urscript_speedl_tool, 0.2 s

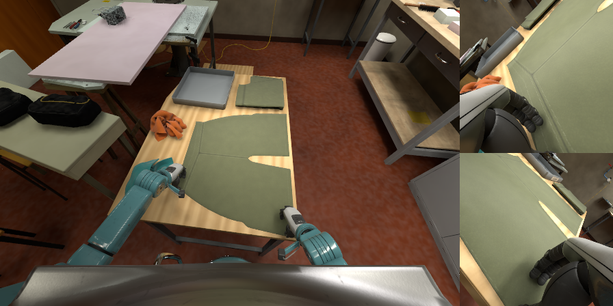R 199 686 163, 0 100 0, -4 0 100, 40, tips 15 19 124, 21 74 125, 4 74 125. L -204 686 335, 0 100 0, -13 0 -99, 40, tips 15 -19 124, 21 -74 125, 4 -74 125. Base. Head 0 55. Camera 1423, 0 82 57, 100 0 0

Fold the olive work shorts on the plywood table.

speedl(in_tool([0.000, 0.000, 0.005, 0.00, 0.00, 0.00]), a=5) # right
rq_move(148) # right
set_thumb([0.000, 0.000, 0.000]) # right
set_index([0.000, 0.000, 0.000]) # right
set_middle([0.000, 0.000, 0.000]) # right
speedl(in_tool([0.000, 0.000, 0.005, 0.00, 0.00, 0.00]), a=5) # left
rq_move(148) # left
set_thumb([-0.001, 0.001, 0.005]) # left
set_index([0.000, -0.002, 0.005]) # left
set_middle([0.000, 0.000, 0.000]) # left
set_base([0.000, 0.000, 0.00])
set_head([0.00, 0.00])
